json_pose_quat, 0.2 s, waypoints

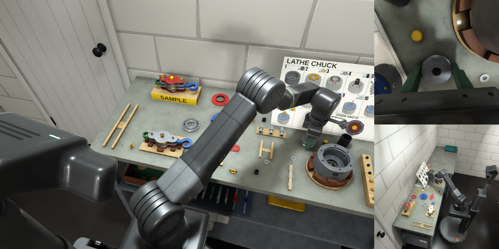R 580 -458 20, 0 0 -100, -98 18 0, 57. Base. Camera -203 -214 921, 63 23 -75, 28 -96 -7
{"arm": {"position": [0.580, -0.458, 0.020], "rotation": [0.001, 0.639, -0.769, -0.001], "gripper": 0.057}, "base": [0.000, 0.000, 0.000]}

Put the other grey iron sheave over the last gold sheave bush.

{"arm": {"position": [0.578, -0.449, 0.058], "rotation": [0.001, 0.639, -0.769, 0.000], "gripper": 0.048}}
